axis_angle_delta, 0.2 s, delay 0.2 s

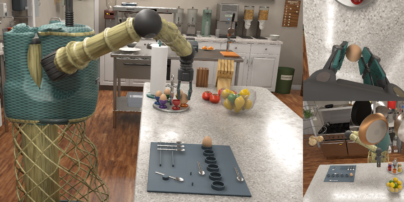R 660 54 140, -1 0 -100, 100 8 -1, 40. Base. Camera 751 -1898 665, -13 95 -28, 99 15 4

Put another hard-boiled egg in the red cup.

position: -3.0 9.7 0.4; rotation: 0.05 -0.01 1.00 4.3; gripper: 3.8
base: 0.0 0.0 0.0
